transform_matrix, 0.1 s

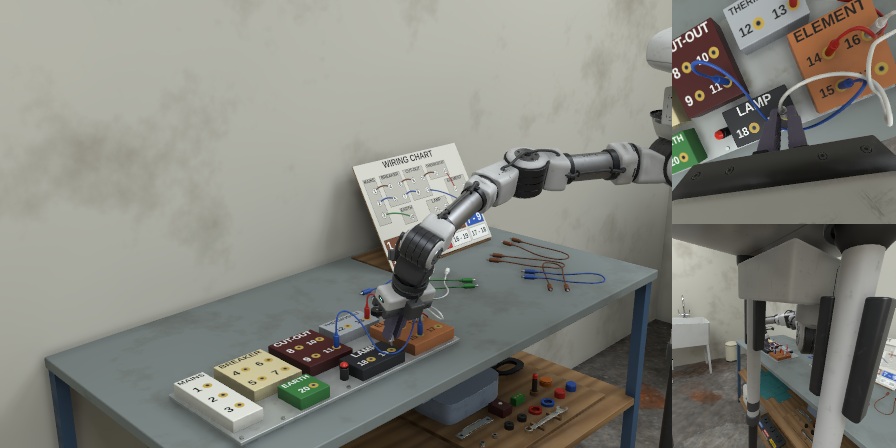R 488 648 75, 40 -7 -92, -20 -98 -1, 10. Base. Camera -545 1742 772, 70 -65 -30, -68 -73 -2
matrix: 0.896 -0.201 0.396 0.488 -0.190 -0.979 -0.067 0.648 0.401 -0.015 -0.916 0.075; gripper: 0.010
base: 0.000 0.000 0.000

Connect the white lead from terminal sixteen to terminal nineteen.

matrix: 0.801 -0.162 0.576 0.481 -0.132 -0.987 -0.094 0.650 0.584 -0.001 -0.812 0.076; gripper: 0.000
